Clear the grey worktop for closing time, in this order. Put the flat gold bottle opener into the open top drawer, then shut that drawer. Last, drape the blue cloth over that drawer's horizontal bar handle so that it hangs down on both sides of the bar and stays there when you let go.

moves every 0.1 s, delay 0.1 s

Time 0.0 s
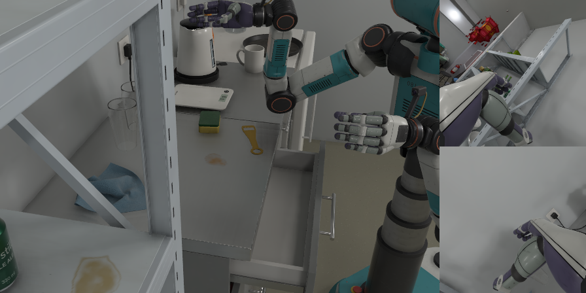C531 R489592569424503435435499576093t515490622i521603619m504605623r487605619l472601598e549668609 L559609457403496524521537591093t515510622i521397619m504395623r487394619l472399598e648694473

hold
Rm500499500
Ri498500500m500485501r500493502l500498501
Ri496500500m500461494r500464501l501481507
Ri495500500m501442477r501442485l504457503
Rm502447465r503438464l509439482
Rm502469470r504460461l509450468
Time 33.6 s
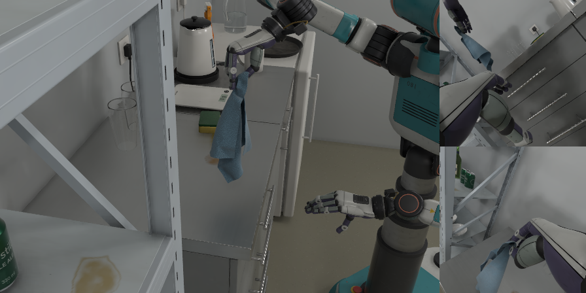C531 R516614508484594468402482494000t516555615i524563623m504547618r487553620l472555607e541586607 L572713508441579513577561482093t515510622i521397619m504395623r487394619l472398598e691686457

R547503508488510493500
R548504508488510493500e503494502
R545506508488510493500e503493499
R541509507489509494500e501496496
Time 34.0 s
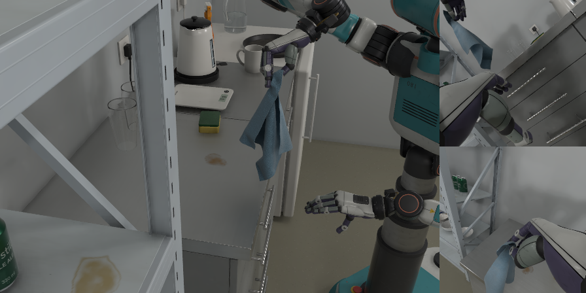C531 R537615511487587453401492512000t516555615i524563623m504547618r487553620l472555607e542584609 L572713508441579513577561482093t515510622i521397619m504395623r487394619l472398598e692686457

R532517506491507495500e499501494
R521525504495504496500e496506494
R510531503498502498500e494511494
R502535503t504520486i495474491e493515497
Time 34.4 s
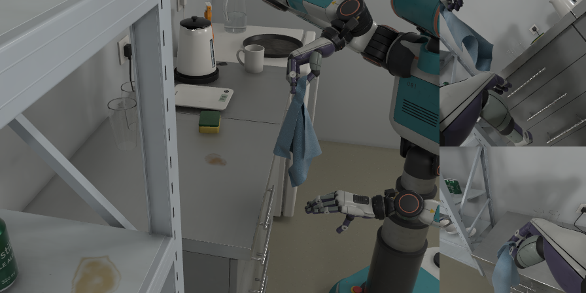C531 R549623514487582444402499522000t516555615i525563623m504547618r487553620l472555607e541586606 L572713508441579513577561482093t515510622i521397619m504395623r487394619l472398598e691686457

R495535504t503514492i496479493m501501501e493517503
R489531507t502507497i495484495m500503502
R484524511t501505499i495485496m500502502r500498500l501499500
R482517513
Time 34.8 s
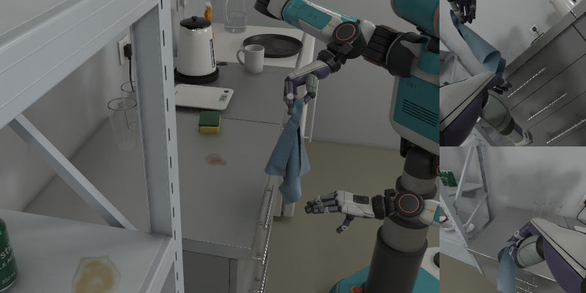C531 R545638516487582444402500522000t515555615i524563623m504548619r487553620l472555607e539594610 L572713508441579513577561482093t515510622i521397619m504395623r487394619l472398598e691686457

R484511511
R489508507
R495504503
hold
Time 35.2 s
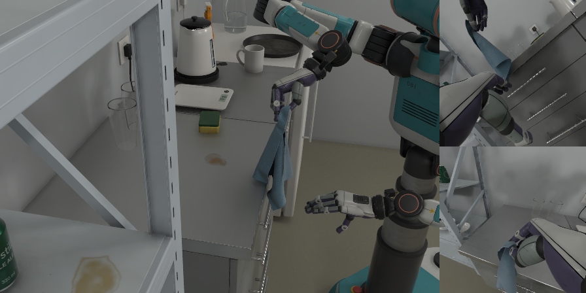C531 R539643520487582444402500522000t515555615i523564623m504548620r487551620l473554607e539599616 L572713508441579513577561482093t515510622i521397619m504395623r487394619l472398598e691686457

hold
R500499500
hold
hold
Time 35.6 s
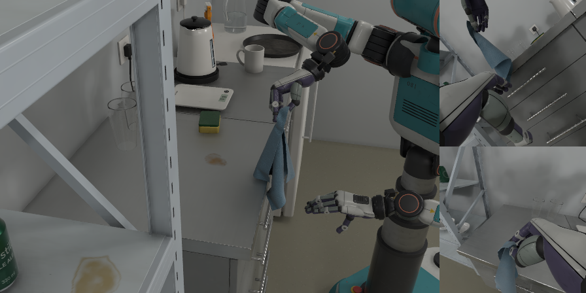C531 R539643520487582444402500522000t515555615i523564623m504548620r487551620l473554607e539599616 L572713508441579513577561482093t515510622i521397619m504395623r487394619l472398598e691686457

hold
hold
hold
hold
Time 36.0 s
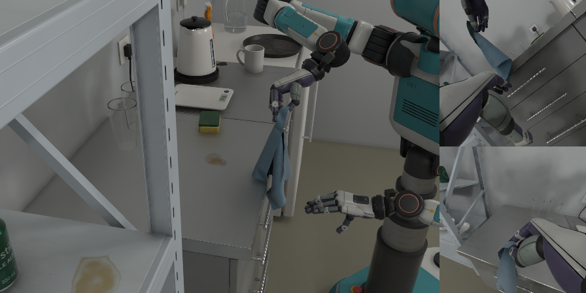C531 R539643520487582444402500522000t515555615i523564623m504548620r487551620l473554607e539599616 L572713508441579513577561482093t515510622i521397619m504395623r487394619l472398598e691686457

hold
hold
hold
hold
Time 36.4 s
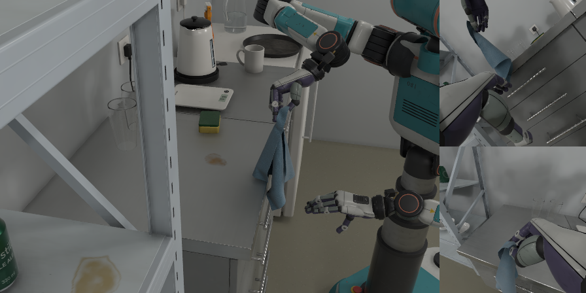C531 R539643520487582444402500522000t515555615i523564623m504548620r487551620l473554607e539599616 L572713508441579513577561482093t515510622i521397619m504395623r487394619l472398598e691686457

hold
hold
hold
hold
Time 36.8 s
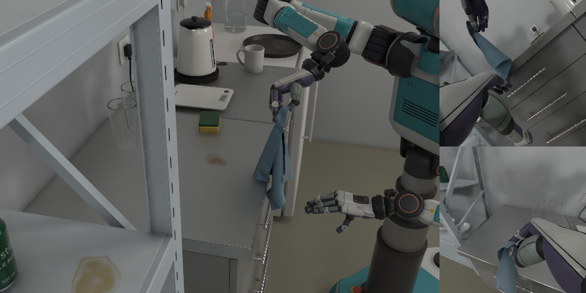C531 R539643520487582444402500522000t515555615i523564623m504548620r487551620l473554607e539599616 L572713508441579513577561482093t515510622i521397619m504395623r487394619l472398598e691686457

hold
hold
hold
hold
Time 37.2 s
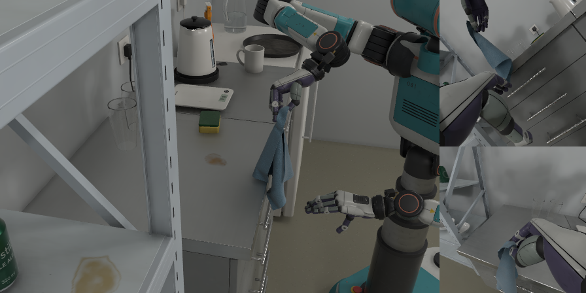C531 R539643520487582444402500522000t515555615i523564623m504548620r487551620l473554607e539599616 L572713508441579513577561482093t515510622i521397619m504395623r487394619l472398598e691686457

hold
hold
hold
hold
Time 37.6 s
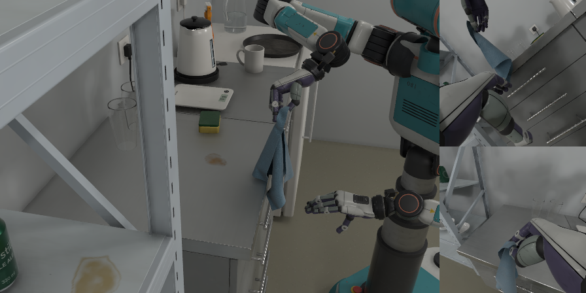C531 R539643520487582444402500522000t515555615i523564623m504548620r487551620l473554607e539599616 L572713508441579513577561482093t515510622i521397619m504395623r487394619l472398598e691686457

hold
hold
hold
hold
R504500501501502499500
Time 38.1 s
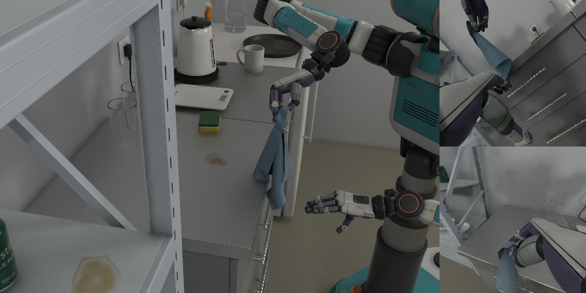C531 R539643520487582444402500522000t515555615i523564623m504548620r487551620l473554607e539599616 L572713508441579513577561482093t515510622i521397619m504395623r487394619l472398598e691686457

R507500501502505499500
R510499500504507499500
R512499500505509498500
R513500501505511498500e499485471
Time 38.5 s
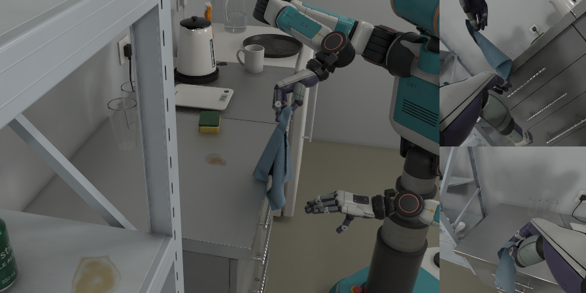C531 R542643521485584448404500529000t515555615i523564623m504548620r487551620l473554607e538597611 L572713508441579513577561482093t515510622i521397619m504395623r487394619l472398598e691686457

R515500501505512498500
R514500501506511498500t503507497i497482495
R512502501505509498500t503510494i497480494m500499499e503486476
R509507503503507498500t503509495e506484483
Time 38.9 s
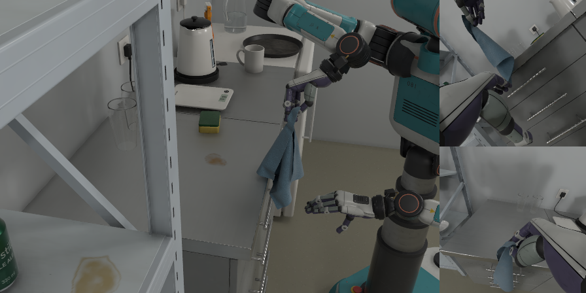C531 R548644521479589459411500546000t515555615i523564623m504548620r487551620l473554607e539589596 L572713508441579513577561482093t515510622i521397619m504395623r487394619l472398598e692686457

R505510505502504499500t502504498i497483495m500501500e506487491
R496510507e505491503
R487508508e501498515
R482503509
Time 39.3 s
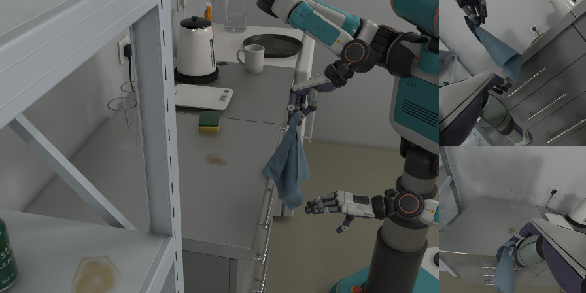C531 R548648524478590462414500551000t515555615i523564623m504548619r487551620l473554607e540585596 L572713507441579513577561482093t515510622i521397619m504395623r487394619l472398598e691686457

R482500507
R486500505
R490499504
R495499503500501500500
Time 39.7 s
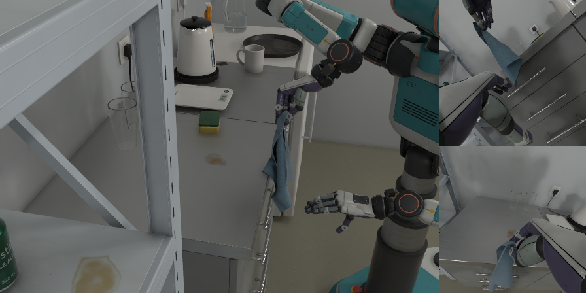C531 R541648527478590462414500551000t515555615i523564623m504548619r487551620l473554607e540588603 L572713508441579513577561482093t515510622i521397619m504395623r487394619l472398598e692686457

R499499501
hold
hold
hold
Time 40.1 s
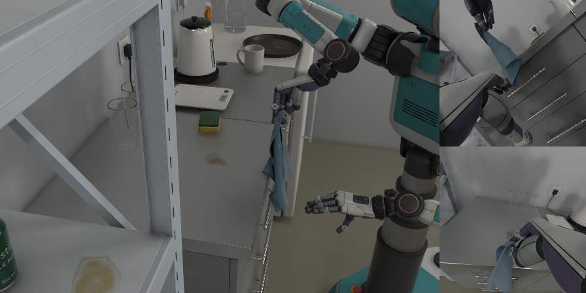C531 R540648527478590462414500551000t515555615i523564623m504548619r487551620l473554607e540588604 L572713508441579513577561482093t515510622i521397619m504395623r487394619l472398598e692686457

hold
hold
hold
hold
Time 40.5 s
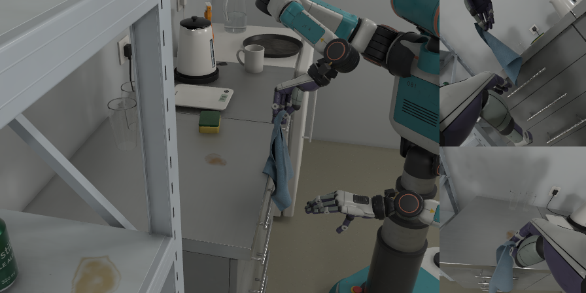C531 R540648527478590462414500551000t515555615i523564623m504548619r487551620l473554607e540588603 L572713508441579513577561482093t515510622i521397619m504395623r487394619l472398598e692686457

hold
hold
hold
hold
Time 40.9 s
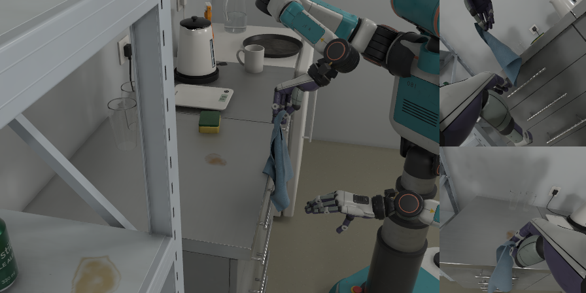C531 R540648527478590462414500551000t515555615i523564623m504548619r487551620l473554607e540588603 L572713508441579513577561482093t515510622i521397619m504395623r487394619l472398598e692686457

hold
hold
hold
hold
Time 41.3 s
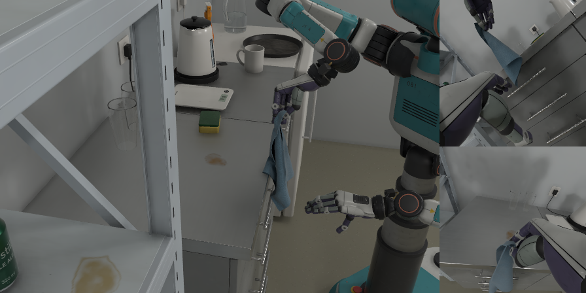C531 R540648527478590462414500551000t515555615i523564623m504548619r487551620l473554607e540588603 L572713508441579513577561482093t515510622i521397619m504395623r487394619l472398598e692686457

hold
hold
hold
hold
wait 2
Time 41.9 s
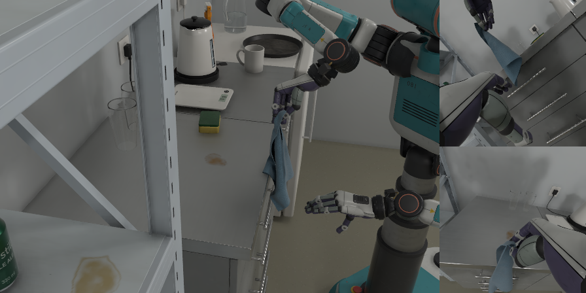C531 R540648527478590462414500551000t515555615i523564623m504548619r487551620l473554607e540588603 L572713508441579513577561482093t515510622i521397619m504395623r487394619l472398598e692686457

hold
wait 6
L489499507
R500500501 L479499514
L474499516501500501500
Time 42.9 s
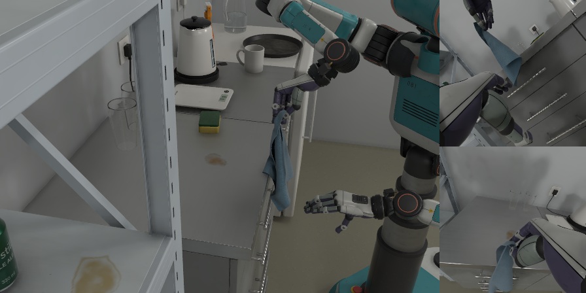C531 R540648527478590462414500551000t515555615i523564623m504548619r487551620l473554607e540588604 L569713510441579514577561482093t515510622i521397619m504395623r487394619l472398598e686688459

R499499501 L473498515
R500499501 L473495512
R500500502 L472493510e467504502
R500500502 L469495508
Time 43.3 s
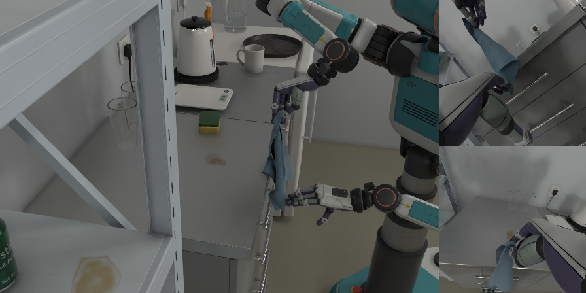C531 R540648527478590462414500551000t515555615i523564623m504548619r487551620l473554607e540588604 L557711516440579514577562483093t515510622i521397619m504395623r487394619l472398598e673692462

R499499501 L468497507
R500500501 L473500506
R500502500 L481502505
R500508500 L491507503
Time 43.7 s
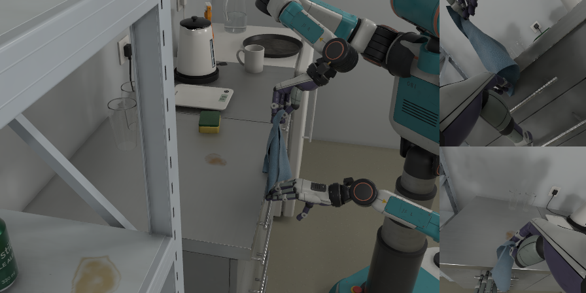C531 R540649528478590462414500551000t515555615i523564623m504548619r487551620l473554607e540589605 L544711519440579514577562483093t515510622i521397619m504398624r487394619l472398598e661693465

R500513500 L496511501m500494499
R500518501 L498517501m500492498
R500519501e497507495 L500520500m500493498
R500516500 L501517500m500498499
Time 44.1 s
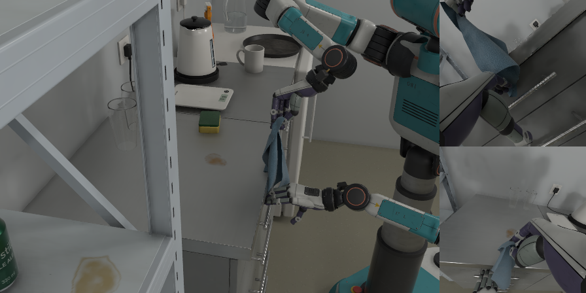C531 R539655528478590462414500551000t515555615i523564623m504548619r487551620l473554607e538592603 L542717519440579514577562483093t515510622i521397619m504394623r487394619l472398598e662696469

R500512500 L502511500m500501500
L509505498m500502501
R501501501 L518499496
L527497494
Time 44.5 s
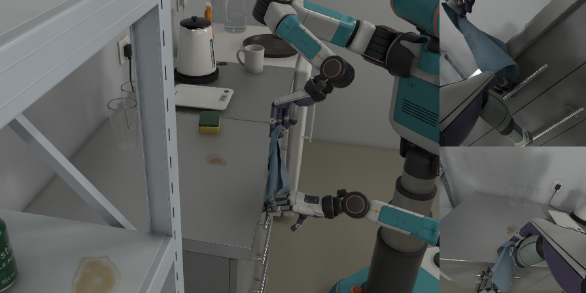C531 R539660528478590462414500551000t515555615i523564623m504548619r487551620l473554607e537594602 L545721519440579514577562483093t515510622i521397619m504394623r487394619l472398598e666696469

L531497493
R500500500 L530495493
L526493494
L515495497
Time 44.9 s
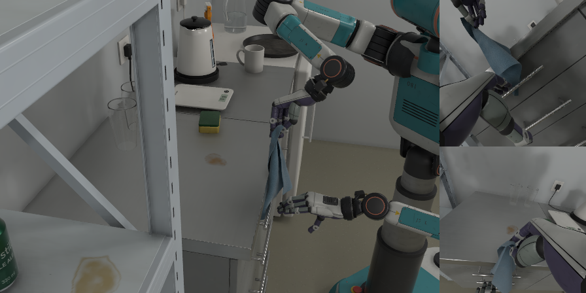C531 R539660528478590462414500551000t515555615i523564623m504548619r487551620l473554607e537594602 L558719516440579514577562483093t515510622i521397619m504394623r487394619l472398598e679694466

hold
L500500500
hold
hold
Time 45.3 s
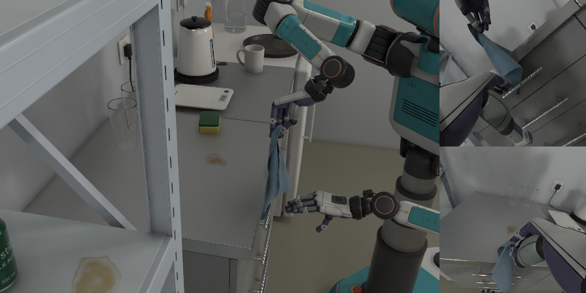C531 R539660528478590462414500551000t515555615i523564623m504548619r487551620l473554607e537594602 L560719515440579514577562483093t515510622i521397619m504394623r487394619l472398598e680694465

hold
hold
hold
hold
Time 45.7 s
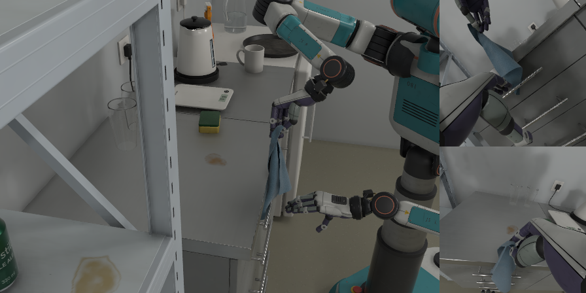C531 R539660528478590462414500551000t515555615i523564623m504548619r487551620l473554607e537594602 L560719515440579514577562483093t515510622i521397619m504394623r487394619l472398598e680694465

hold
hold
hold
hold
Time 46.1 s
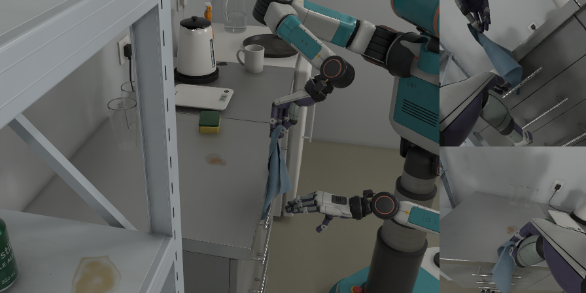C531 R539660528478590462414500551000t515555615i523564623m504548619r487551620l473554607e537594602 L560719515440579514577562483093t515510622i521397619m504394623r487394619l472398598e680694465

hold
hold
R501503498 L514497502
R501507496 L526492505499500500500e522495498
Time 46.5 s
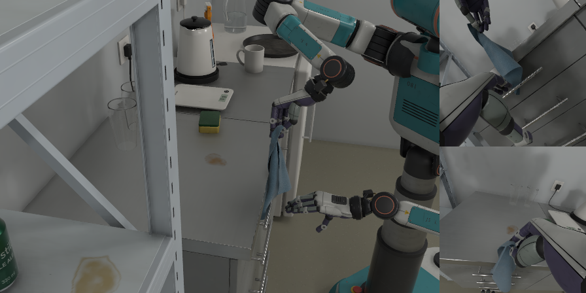C531 R539660528478590462414500551000t515555615i523564623m504548619r487551620l473554607e537594601 L561718515440579514577562483093t515510622i521397619m504394623r487394619l472398598e683694465

R501508495 L524485512e517497500
R500508496 L514481518e506501504
R500505498 L497483519e489506507
L481489517e474509508
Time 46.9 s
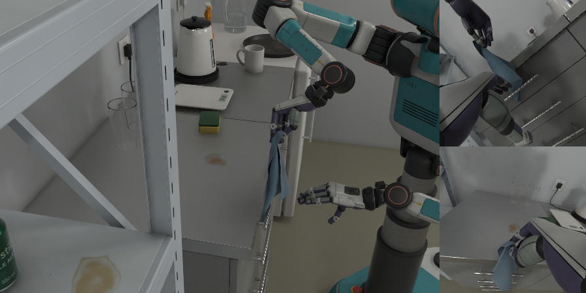C531 R539663526478590462414500551000t515555615i523564623m504548619r487551620l473554607e536596598 L569712521440579513577562482093t515510622i521397619m504394623r487394619l472398598e685694467

R500500500 L470495513e466509508
L466499509e464507508
L466501508e465505508
L467501508e467503509
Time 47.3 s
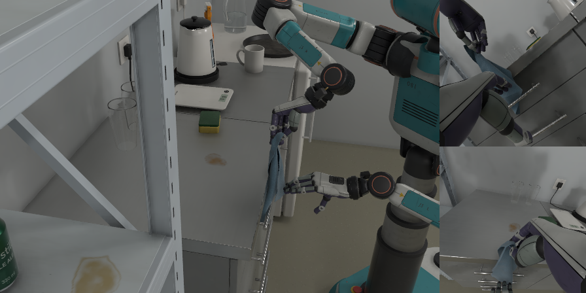C531 R539664526478590462414500551000t515555615i523564623m504548619r487551620l473554607e536596598 L556710526440579513577562482093t515510622i521397619m504394623r487394619l472398598e670697470

R500500500 L472501506e473502508
R500502500 L480503504e482501507
R502507500 L490506503e492502506
R502513500 L496510502m500493498e499502505
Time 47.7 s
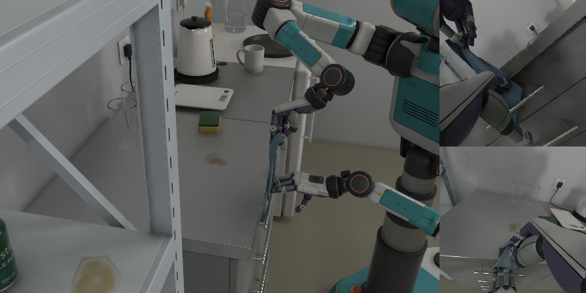C531 R540665526478590462414500551000t515555615i523564623m504548619r487551620l473554607e536597598 L545712529440579513577561482093t515510622i521397619m504402624r488396620l472398598e662698474

R502518500 L498516501m500491498e502503506
R502519500e496516494 L499520500m500493498e504504507
R503516500e495520496 L501517499m500497499e504503506
R502511500e496517498 L503512500m500501500e505502504
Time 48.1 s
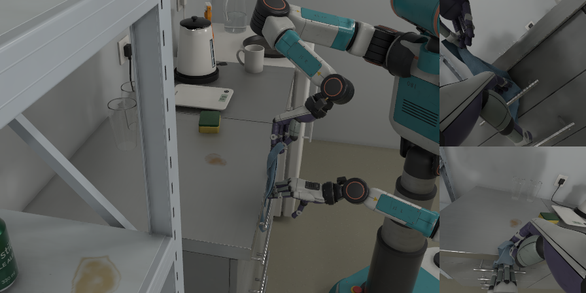C531 R541673526478590462414500551000t515555615i523564623m504548619r487551620l473554607e534603595 L544719529440579514577562482093t515510622i521397619m504393622r488395619l472398598e663700477

R501506500e499509498 L509505498m500502501
Re500504500 L518500496m500502501
L526497494
L531497493
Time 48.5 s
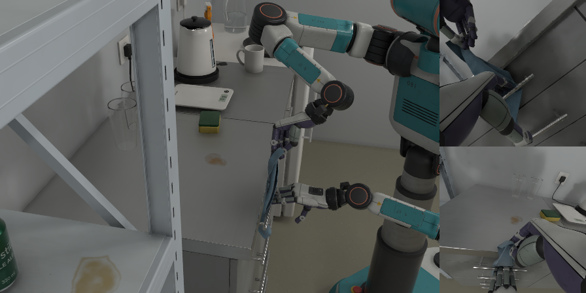C531 R541675526478590462414500551000t515555615i523564623m504548619r487551620l473554607e534606595 L550721528440579514577562482093t515510622i521397619m504394623r488395619l472398598e671700475

L530494494
L526493495
L515495496
L505498499
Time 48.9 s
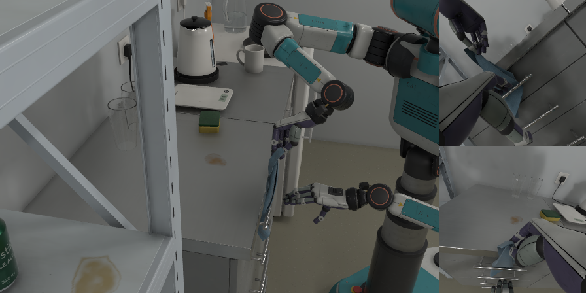C531 R541675526478590462414500551000t515555615i523564623m504548619r487551620l473554607e534606595 L562719525440579513577562482093t515510622i521397619m504395623r488395619l472398598e681698472

hold
hold
hold
R501499499 L497493495
L492486491
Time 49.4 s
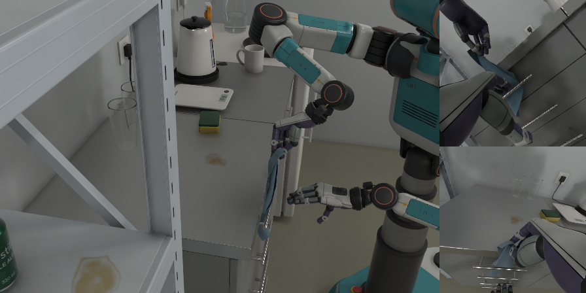C531 R541675526478590462414500551000t515555615i523564623m504548619r487551620l473554607e534606595 L562718525440579514577562482093t515510622i521397619m504395623r488395619l472398598e680698471

R500500498 L486487495
L479491502
R501500499 L472495506
L469498507e468500507
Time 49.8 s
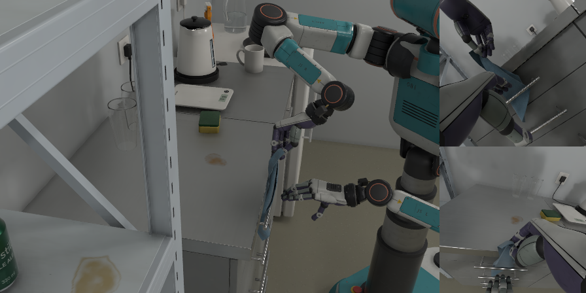C531 R541675525478590462414500551000t515555615i523564623m504548619r487551620l473554607e534606594 L555713523440579513577562482093t515510622i521397619m504395623r488395619l472398598e670697470

R501500499 L474500506e474499507
R501501499e499504499 L481501504e482500506
R503505499e498513499 L490506502e492502505
R504510500e497519498 L497509501e500503505
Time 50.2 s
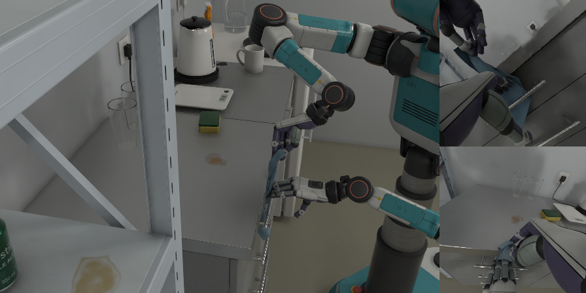C531 R541675524478590462414500551000t515555615i523564623m504548619r487551620l473554607e533608593 L544714526440579514577562482093t515510622i521397619m504397623r488395619l472398598e662697472

R506513500e498522497 L500512501e503503505
R507514499e498524496 L501515500e504503506
R505512498e499520497 L501513500e503503506
R504509499e500514498 L502508500e503502504
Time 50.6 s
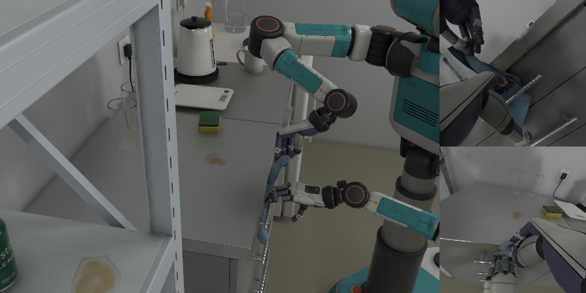C531 R544681524478590462414500551000t515555615i523564623m504548619r487551620l473554607e533618592 L544720526440579514577562482093t515510622i521397619m504395623r488395619l472398598e663699475

Re500507499 L509503498e509500500
R501501500 L517500496e517499496
L525497495e524498493
L531497493e529497492
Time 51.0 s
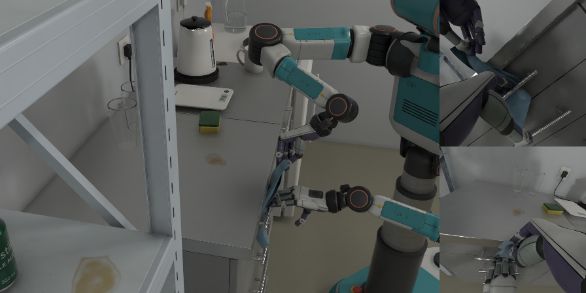C531 R545683524478590462414500551000t515555615i523564623m504548619r487551620l473554607e533620592 L548721525440579514577562482093t515510622i521397619m504395623r488395619l472398598e667699474

L530494493e529495492
L526493494e525494492
L515495497e514496495
Le504499498
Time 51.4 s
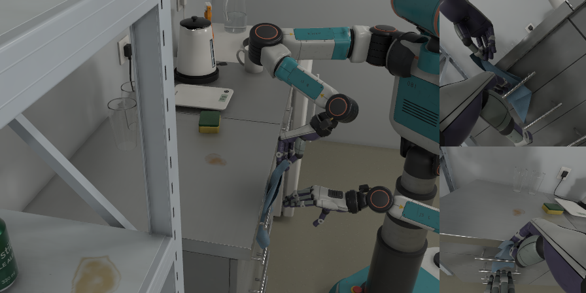C531 R545683524478590462414500551000t515555615i523564623m504548619r487551620l473554607e533620592 L562719522440579513577562482093t515510622i521397619m504395623r488395619l472398598e681696470

hold
hold
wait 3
L501500500
hold
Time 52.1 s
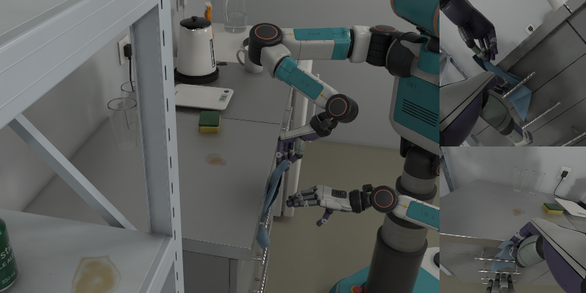C531 R545683524478590462414500551000t515555615i523564623m504548619r487551620l473554607e533620592 L562719522440579513577562482093t515510622i521397619m504395623r488395619l472398598e681696470

hold
hold
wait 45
L503501489
L506503477
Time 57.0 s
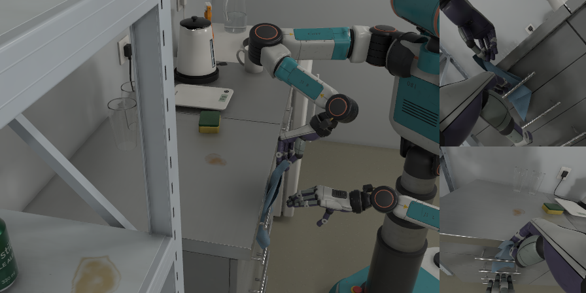C531 R544683524478590462414500551000t515555615i523564623m504548619r487551620l473554607e533620592 L562719520440579513577562482093t515510622i521397619m504395623r488395619l472398598e682696469

L509505468
R501501500 L510506462
R505508499e500513497 L511506460
R510516498e501527495 L511506460501499500500
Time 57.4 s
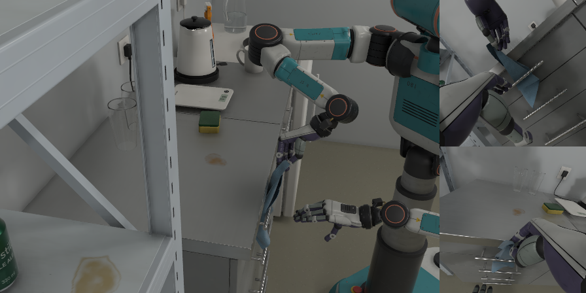C531 R545685523478590462414501551000t515555615i523564623m504548619r487551620l473554607e533622591 L567722504440579514577562482093t515510622i521397619m504395623r488395619l472398598e688689460

R512522498e503534493 L510506461
R513524498e505536493 L509506464500500500500
R513525497e506535494 L508505469
R512526497e507531494 L506503476
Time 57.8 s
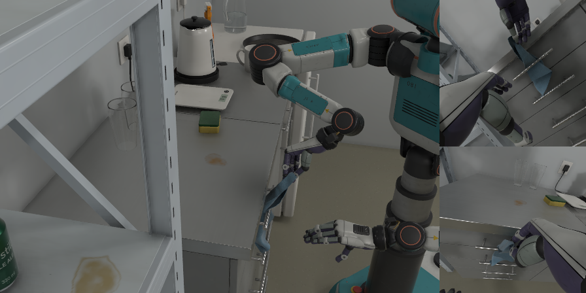C531 R550694523478590463414500551000t515555615i523564623m504548619r487551620l473554607e534634589 L570724489440579514577562483093t515510622i521397619m504395623r488395619l472398598e693684455

R511527498e507529495 L504503483
R509527499e508527497 L503501488
R508527499e508524498 L502500494
R507527499e508521499 L501500499
